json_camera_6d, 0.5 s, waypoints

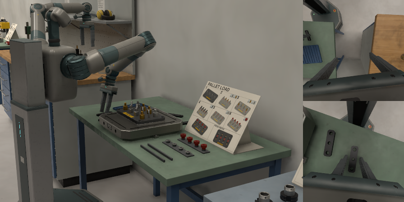R -297 64 2592, -20 98 7, -63 -18 75, 48. L -461 -409 2968, 0 97 24, -63 -18 75, 128. Base. Camera 703, 0 -97 -24
{"right": {"position": [-0.297, 0.064, 2.592], "rotation": [-0.751, -0.105, -0.652, -0.629, -0.184, 0.755], "gripper": 0.048}, "left": {"position": [-0.461, -0.409, 2.968], "rotation": [-0.776, 0.152, -0.613, -0.631, -0.181, 0.754], "gripper": 0.128}, "base": [0.000, 0.000, 0.000]}

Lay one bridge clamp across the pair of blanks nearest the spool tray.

{"right": {"position": [-0.296, 0.070, 2.593], "rotation": [-0.752, -0.107, -0.651, -0.629, -0.182, 0.756], "gripper": 0.008}, "left": {"position": [-0.461, -0.409, 2.968], "rotation": [-0.776, 0.153, -0.612, -0.631, -0.182, 0.754], "gripper": 0.128}, "base": [0.000, 0.001, 0.000]}
